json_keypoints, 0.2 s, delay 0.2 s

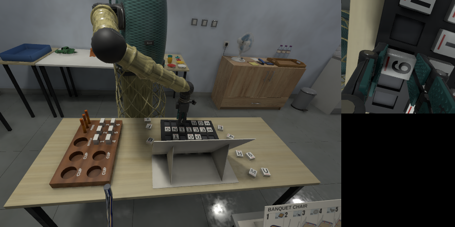R 509 123 56, 0 -1 -100, 94 -35 0, 41. Base. Camera 1206 -333 705, -71 38 -59, 41 91 9
{"arm": {"points": [509.4, 123.6, 176.3, 480.4, 133.5, 56.4, 537.6, 112.2, 56.3]}, "base": [0.0, 0.0, 0.000]}

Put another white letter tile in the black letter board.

{"arm": {"points": [509.3, 123.1, 174.2, 485.1, 131.6, 54.2, 533.2, 113.7, 54.2]}, "base": [0.1, 0.0, 0.000]}
